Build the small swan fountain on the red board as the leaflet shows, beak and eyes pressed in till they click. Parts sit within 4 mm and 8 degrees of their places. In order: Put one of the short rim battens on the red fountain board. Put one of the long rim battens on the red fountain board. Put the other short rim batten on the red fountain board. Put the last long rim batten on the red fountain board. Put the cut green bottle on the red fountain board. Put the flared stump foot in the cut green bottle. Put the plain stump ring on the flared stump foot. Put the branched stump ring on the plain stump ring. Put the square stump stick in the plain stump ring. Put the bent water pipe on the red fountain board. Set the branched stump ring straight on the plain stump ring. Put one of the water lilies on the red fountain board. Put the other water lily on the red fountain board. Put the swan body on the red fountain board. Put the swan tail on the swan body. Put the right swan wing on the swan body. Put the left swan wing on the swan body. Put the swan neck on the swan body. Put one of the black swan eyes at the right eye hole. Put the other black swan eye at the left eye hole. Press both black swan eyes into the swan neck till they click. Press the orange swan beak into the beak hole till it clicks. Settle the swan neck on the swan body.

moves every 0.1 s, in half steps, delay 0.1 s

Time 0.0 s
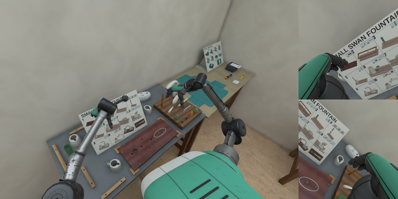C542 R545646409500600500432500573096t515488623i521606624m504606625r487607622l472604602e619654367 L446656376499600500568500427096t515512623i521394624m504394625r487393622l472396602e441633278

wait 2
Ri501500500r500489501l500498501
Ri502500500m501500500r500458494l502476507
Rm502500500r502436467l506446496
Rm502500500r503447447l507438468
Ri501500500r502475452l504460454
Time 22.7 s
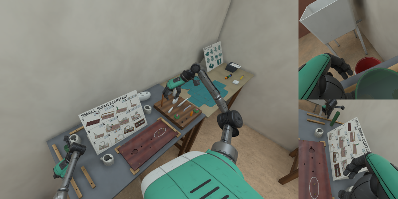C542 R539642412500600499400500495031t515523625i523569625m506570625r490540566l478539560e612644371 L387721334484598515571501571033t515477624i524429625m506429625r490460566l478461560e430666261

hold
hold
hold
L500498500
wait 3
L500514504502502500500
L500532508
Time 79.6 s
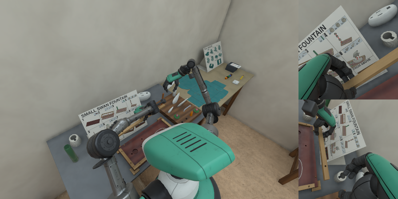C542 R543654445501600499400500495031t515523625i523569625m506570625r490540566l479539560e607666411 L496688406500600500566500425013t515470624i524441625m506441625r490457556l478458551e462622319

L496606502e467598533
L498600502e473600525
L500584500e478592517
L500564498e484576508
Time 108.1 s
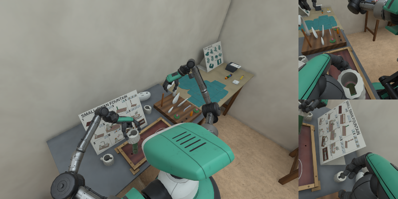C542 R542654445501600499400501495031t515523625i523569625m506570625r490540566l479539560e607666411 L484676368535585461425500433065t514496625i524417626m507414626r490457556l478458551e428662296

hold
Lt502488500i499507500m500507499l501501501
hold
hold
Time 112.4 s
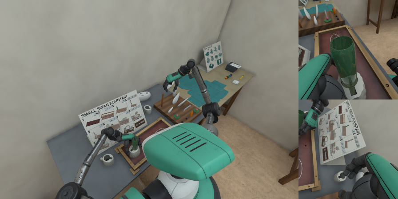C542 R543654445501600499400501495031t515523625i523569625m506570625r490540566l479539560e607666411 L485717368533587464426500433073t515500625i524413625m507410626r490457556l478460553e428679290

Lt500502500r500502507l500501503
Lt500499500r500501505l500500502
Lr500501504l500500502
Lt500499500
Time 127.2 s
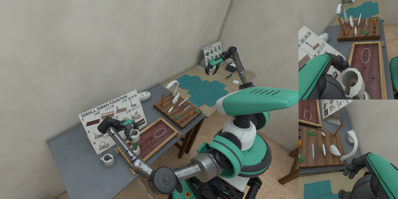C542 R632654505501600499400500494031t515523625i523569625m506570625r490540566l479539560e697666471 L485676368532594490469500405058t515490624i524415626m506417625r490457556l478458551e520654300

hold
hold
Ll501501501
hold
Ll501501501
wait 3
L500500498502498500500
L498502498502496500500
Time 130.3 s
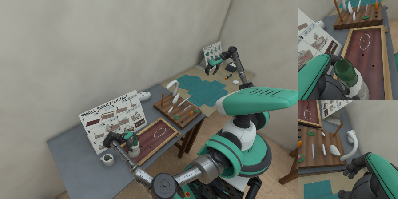C542 R632654505501600499400500494031t515523625i523569625m506570625r490540566l479539560e697666471 L484705368532594491472500404060t515491624i524415626m506417625r490457556l479461554e521661295

Lt499500500i500501500m500501500l500500501
Lt500501500i500499500m500499500l500499500
Lt500501500i500498500m500498500l500499500
Lt500502500i500497500m500497500
Lt500503500i500497500m500497500
Lt500509500i500492500m500492500r500502504l500500502
Lt500507500i500494500r500501504l501502503
Li499497500r500502507
Ll501501503
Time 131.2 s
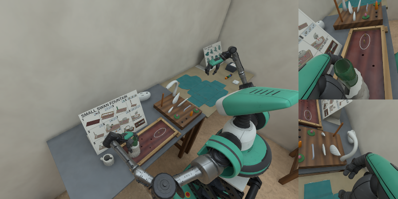C542 R632654505501600499400500494031t515523625i523569625m506570625r490540566l479539560e697666471 L484705368532594491472501404075t515498624i524407626m507409626r490458559l478461555e521661295

Lr499500504
L500498500r500500502
Lr500500502l500500501
hold
L494486500r500500502l500499501
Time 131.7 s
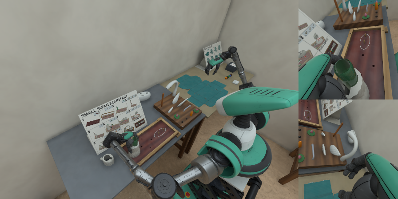C542 R632654505501600499400500494031t515523625i523569625m506570625r490540566l479539560e697666471 L484705368532594491472501404077t515500624i523407626m507407625r490459564l479462558e521661295

L486462502r500501501
L482444506l500499501e491480520
L480436507
L478440503500494500500
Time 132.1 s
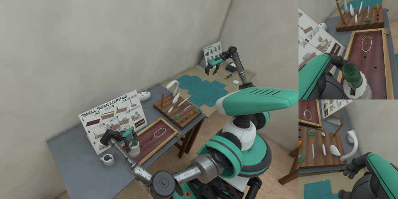C542 R632654505501600499400501494031t515523625i523569625m506570625r490540566l479539560e697666471 L482698368532594491472501404077t515500624i523407626m507407625r490460566l479461559e520659298

L476450501500484502500
L476468497498476504500
L482490492498468504500
L486506488498464504500
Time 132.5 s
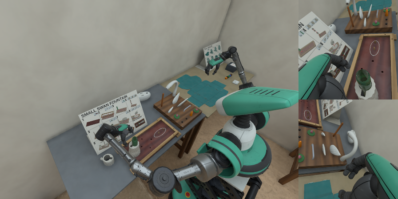C542 R632654505501600499400500494031t515523625i523569625m506570625r490540566l479539560e697666471 L476687369531595494482500402077t515500624i523407626m507407625r490460566l479461559e519656300

L484510488500462506500
L484510488500462506500
L486510488498462506500
L486508488498462506500
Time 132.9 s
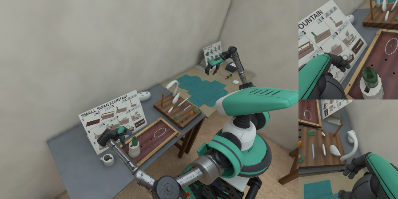C542 R632654505501600499400500494031t515523625i523569625m506570625r490540566l479539560e697666471 L473689367529596502510499401077t515500624i523407626m506407625r490460566l479461559e523659291

L486508488498464506500
L486510490498464506500
L486510490500462506500
L486510488500462506500
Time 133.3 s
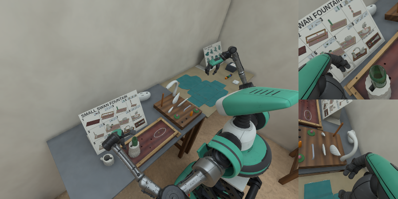C542 R632654505501600499400500494031t515523625i523569625m506570625r490540566l479539560e697666471 L469691365523597508538499407077t515500624i523407626m506407625r490460566l479461559e528661285

L486510488498462504500
L486508490498464504500
L486508492498464506500
L486510490496462504500
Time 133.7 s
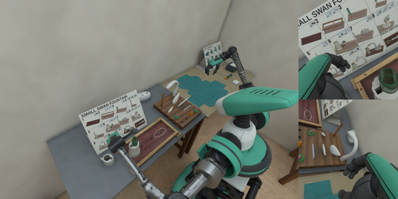C542 R632654505501600499400500494031t515523625i523569625m506570625r490540566l479539560e697666471 L466693363517598513562500422077t515500624i523407626m506407625r490460566l479461559e531662280

L486510490496462504500
L484510490496462504500
L486510490496462502500
L486510490496462502500
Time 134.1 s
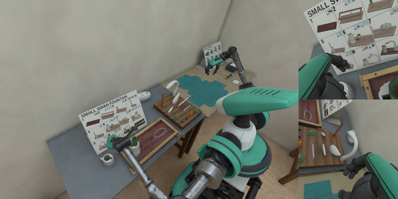C542 R632654505501600499400500494031t515523625i523569625m506570625r490540566l479539560e697666471 L462696361510598514582500443077t515500624i523407626m506407625r490460566l479461559e533663278

L484508490496464502500
L484508492496464500500
L486510492494462500500
L486510492494462500500
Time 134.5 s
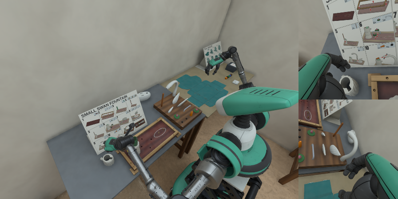C542 R632654505501600499400500494031t515523625i523569625m506570625r490540566l479539560e697666471 L459698359505599514595499468077t515500624i523407626m506407625r490460566l479461559e533663278

L486510492494462500500
L484510492494462500500
L484510492494464498500
L484510490494464498500
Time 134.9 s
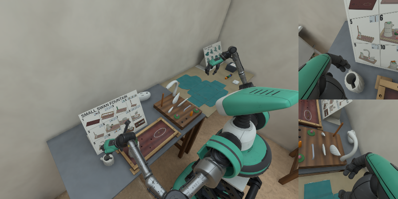C542 R632654505501600499400500494031t515523625i523569625m506570625r490540566l479539560e697666471 L455700357502599511600499497077t515500624i523407626m506407625r490460566l479461559e530662282

L484510492494462500500
L484510492494462500500
L486510492494464498500e479488531
L486508490494464498500
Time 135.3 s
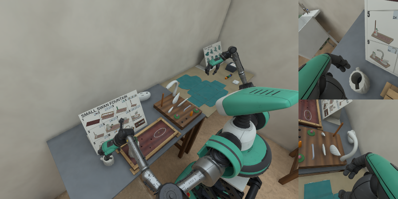C542 R632654505501600499400500494031t515523625i523569625m506570625r490540566l479539560e697666471 L451703355500600507597498525077t515500624i523407626m506407625r490460566l479461559e525661288

L484506490494462500500
L484514492494462500500
L484512494494464498500
L488522494494470498500
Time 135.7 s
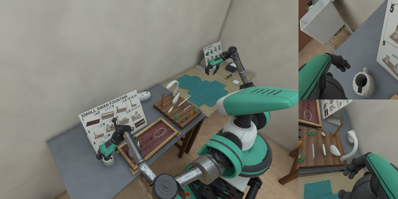C542 R632654505501600499400500494031t515523625i523569625m506570625r490540566l479539560e697666471 L448705353500600503586499551077t515500624i523407626m506407625r490460566l479461559e521660295

L494542496496482500500e491500520
L498544496
L498522498
hold
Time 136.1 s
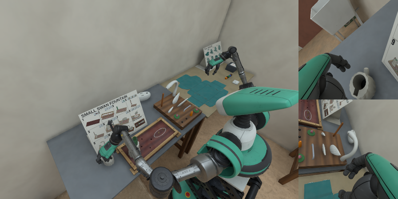C542 R632655505501600499400501494031t515523625i523569625m506570625r490540566l479539560e697666471 L446712352500600500577500563077t515500624i523407626m506407625r490460566l479461559e519660300

L502498500500500500500
hold
L498508502t500498500i500499500m500501500
L494526506t500493501i500501500m500503500r500500499l500500499
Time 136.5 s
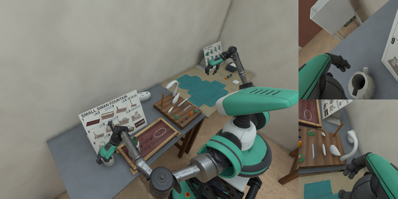C542 R632654505501600499400500494031t515523625i523569625m506570625r490540566l479539560e697666471 L446713352500600500577500564077t515500624i523407626m506407625r490460566l479461559e519660300

L494538506t500498500i500499500m500501500r499500500l501500500
L496538504t500501500i500501500
L500528500r500500501l500500501
L502512500
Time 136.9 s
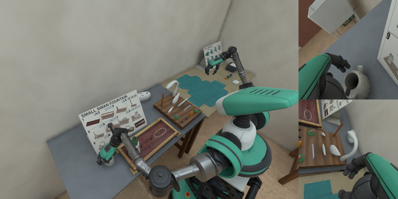C542 R632654505501600499400501494031t515523625i523569625m506570625r490540566l478539560e697666471 L445720353500600500577500564074t515497625i523407626m506409625r490460566l479461559e518662302

hold
hold
hold
hold
Le502514496
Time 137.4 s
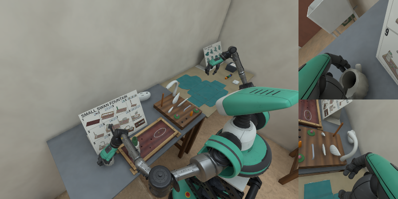C542 R632654505501600499400500494031t515523625i523569625m506570625r490540566l479539560e697666471 L445722353500600500577500563075t515499625i523408626m506408625r490460566l478461560e518662302

Le502524496
Le502526498
Le504526496
Le502526500
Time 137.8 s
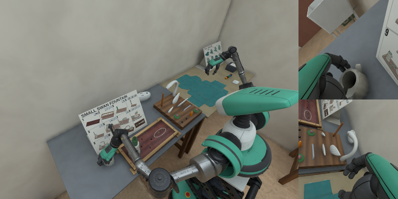C542 R632654505501600499400500494031t515523625i523569625m506570625r490540566l479539560e697666471 L445721353500600500577500563075t515499625i523408626m506408625r490460566l478461560e518666302

Le502530502
Le502528502
Le504528502
Le504530504
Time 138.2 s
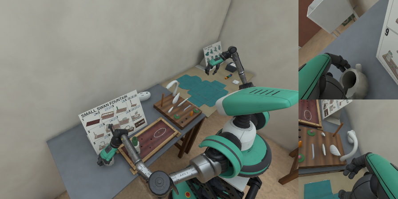C542 R632655505501600499400500494031t515523625i523569625m506570625r490540566l479539560e697666471 L445722353500600500577500563075t515499625i523408626m506408625r490460566l478461560e519672302

Le504532504
Le504536508
Le506538510
Le508538512
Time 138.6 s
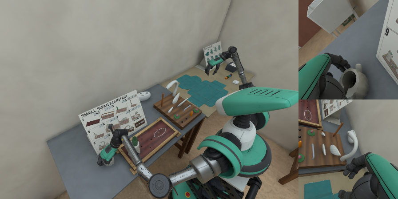C542 R632654505501600499400500494031t515523625i523569625m506570625r490540566l479539560e697666471 L445721353500600500577500563075t515499625i523408626m506408625r490460566l478461560e520679303

Le508542514
Le508546518
Le511548524
Le513548528
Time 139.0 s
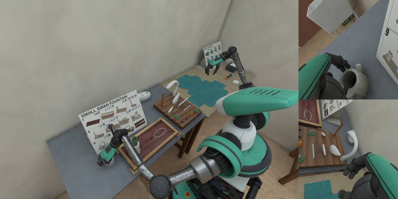C542 R632655505501600499400501494031t515523625i523569625m506570625r490540566l479539560e697666471 L445721353500600501577499563075t515499625i523408626m506408625r490460566l478461560e522688306

Le515548532
Le515544534
hold
hold
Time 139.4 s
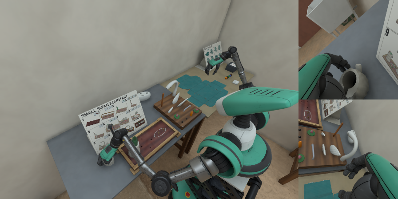C542 R632654505501600499400500494031t515523625i523569625m506570625r490540566l479539560e697666471 L445721353500600501577499563075t515499625i523408626m506408625r490460566l478461560e525698312

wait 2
L500500500t500496500i500503500m500504500
Lm500505500
Lt500496500i500503500m500505500
Lt500496500i500503500m500505500
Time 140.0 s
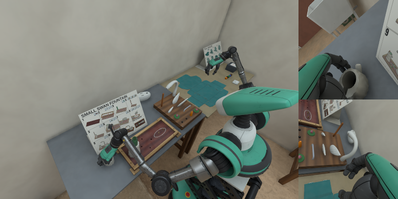C542 R632654505501600499400500494031t515523625i523569625m506570625r490540566l479539560e697666471 L445722353500600500577500563070t515496625i523410626m506411625r490460566l478461560e525699313

Lt500496500i500503500m500505500
Lt500496500i500503500m500505500
Lt500496500i500503500m500505500
Lt500496500i500503500m500505500
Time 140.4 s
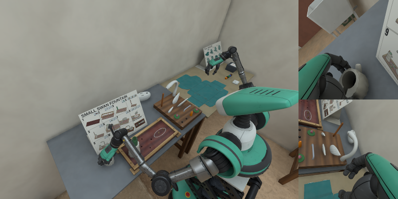C542 R632654505501600499400500494031t515523625i523569625m506570625r490540566l479539560e697666471 L445722353500600500577500563062t515492625i523413626m506417625r490460566l478461560e525699313

Lt500496500i500504500m500499500
Lt500501500m500499500
Li500504500
Lt500496500i500501500m500504500r500500499l501500499
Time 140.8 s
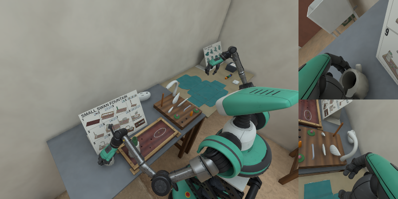C542 R632654505501600499400500494031t515523625i523569625m506570625r490540566l479539560e697666471 L445722353500600500577500563059t515490625i523416626m506417626r490460566l478461560e525699313

Lt500490500i500503500m500506499r500500497l501500498
Lt501485499i500505500m500508499l501500497
L500498500r500500497
L500496500i500507499m500508498r500500497l501500497
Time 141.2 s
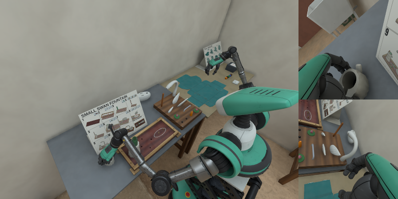C542 R632654505501600499400500494031t515523625i523569625m506570625r490540566l479539560e697666471 L445722353500600500577500563055t515489625i524417626m506419626r490460564l479461557e525699313

L502484500500502500500r500500497
L506458500500504500500i499507499r500500497l500500498
L512440502500512500500t501487499m500507499r500500497l500500498
L520436505500524500500
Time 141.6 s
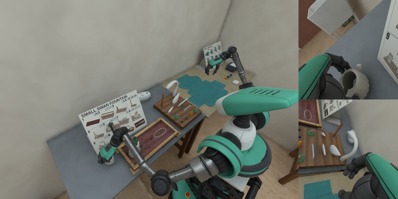C542 R632654505501600499400501494031t515523625i523569625m506570625r490540566l479539560e697666471 L446716353500600500579500561055t515489625i524418625m506420625r490460560l479461555e524698313

L528440507500532500500r500499497l500499498
L530444507500536500500
L530448507500538500500
L530448509500538500500r499499499l500499499
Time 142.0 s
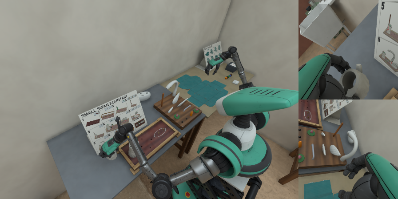C542 R632654505501600499400500494031t515523625i523569625m506570625r490540566l479539560e697666471 L452703355500600500592500540055t515489625i524418625m506420625r491460557l479460553e524695308

L530448509502538498500
L530448509502536498500
L532448507500536500500r500498499l500499499
L532448507500538500500e499478478
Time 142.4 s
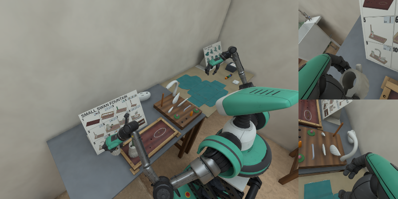C542 R632654505501600499400501494031t515523625i523569625m506570625r490540566l479539560e697666471 L459692357500600500599500513055t515489625i524418625m506420625r490459557l478459552e525692303

L530448507500538500500e497460468
L528450507500536500500e499450460
L528454507502536498500e503448458
L528458507502536498500e503460470
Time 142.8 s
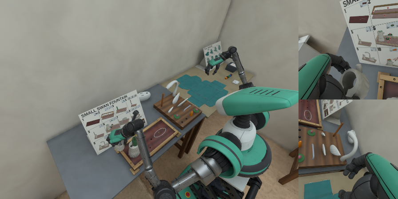C542 R632654505501600499400501494031t515523625i523569625m506570625r490540566l479539560e697666471 L465682358499600500599501485055t515489625i524418625m506420625r490457556l478458551e524685296

L526462509502536500500e502480486
L524466509500538500500
L522470507500538500500
L520474507502536500500
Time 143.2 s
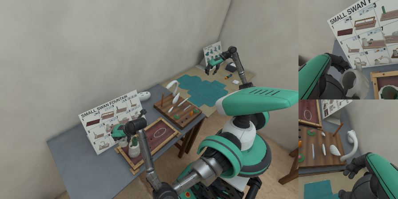C542 R632654505501600499400501494031t515523625i523569625m506570625r490540566l479539560e697666471 L471674360499600499590500457055t515489625i524418625m506420625r490457556l478458551e525679292

L520478507502536498500
L520482507500538498500
L518488508500538500500
L516490510500536500500
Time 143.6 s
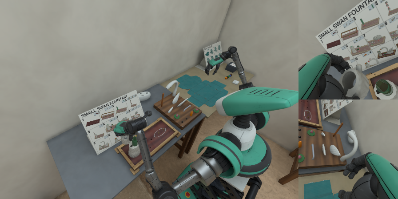C542 R632654505501600499400500494031t515523625i523569625m506570625r490540566l479539560e697666471 L475670362500600500575500434055t515489625i524418625m506420625r490457556l478458551e524679293

L516494510500536500500
L514496508500536500500
L514498508502536498500e502492494
L514498508502538498500e502484490
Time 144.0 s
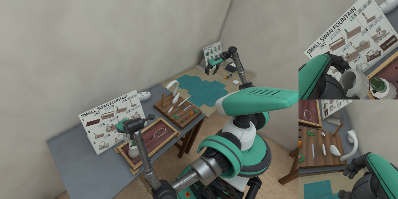C542 R632654505501600499400501494031t515523625i523569625m506570625r490540566l479539560e697666471 L478669364499600500554500416055t515489625i524418625m506420625r490457556l478458551e524680294

L514500506500538500500
L514500508500536500500
L514498510500536500500
L514498510500536500500e494490506
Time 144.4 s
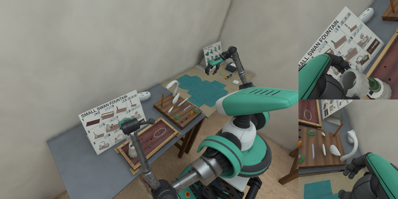C542 R632654505501600499400501494031t515523625i523569625m506570625r490540566l479539560e697666471 L482669366500600500528500404055t515489625i524418625m506420625r490457556l478458551e523678294

L514500508500536500500e496484500
L514500506502536500500e494492508
L510510506502532498500e496504510
L506536506500518498500e506514496
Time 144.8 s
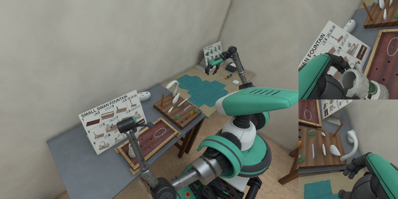C542 R632654505501600499400500494031t515523625i523569625m506570625r490540566l479539560e697666471 L485669368499600501501501400055t515489625i524418625m506420625r490457556l478458551e522676296

L504546502500508500500
L502526498500502500500
hold
hold
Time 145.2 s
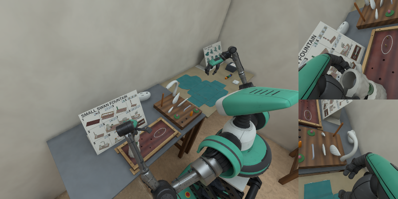C542 R632654505501600499400501494031t515523625i523569625m506570625r490540566l479539560e697666471 L485676368500600501495501400055t515489625i524418625m506420625r490457556l478458551e524679294

hold
Ll501501501
hold
hold
Ll501501501
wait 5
L500502500498498502500
L498504502498496504500
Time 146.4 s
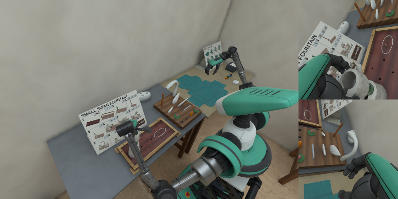C542 R632654505501600499400501494031t515523625i523569625m506570625r490540566l479539560e697666471 L485676368500600500495500400055t515489625i524418625m506420625r490457556l479460552e524679294

L498504500
L500504500500498502500
L500506500
L500508500
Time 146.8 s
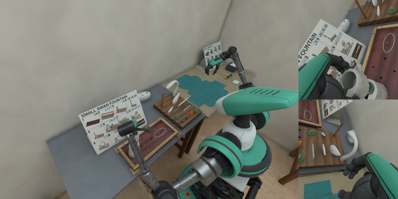C542 R632654505501600499400500494031t515523625i523569625m506570625r490540566l479539560e697666471 L485677368498600500498500400055t515489625i524418625m506420625r490457556l479460552e524679293

L500510500
L502512500
L502516500
L500520498
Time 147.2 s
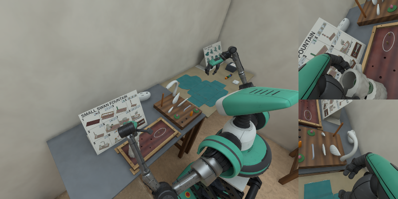C542 R632654505501600499400500494031t515523625i523569625m506570625r490540566l479539560e697666471 L485680368498600500498500400055t515489625i524418625m506420625r490457556l479460552e525680293

L500532498
L500542500
L500538500
L500528500
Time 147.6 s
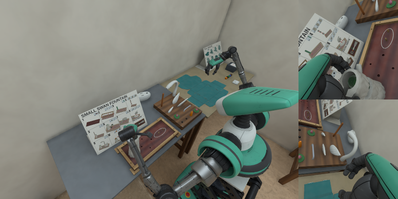C542 R632654505501600499400500494031t515523625i523569625m506570625r490540566l479539560e697666471 L485688368498600500498500400055t515489625i524418625m506420625r490457556l479460552e527685292

L500522498
L502518500
L502510500
hold
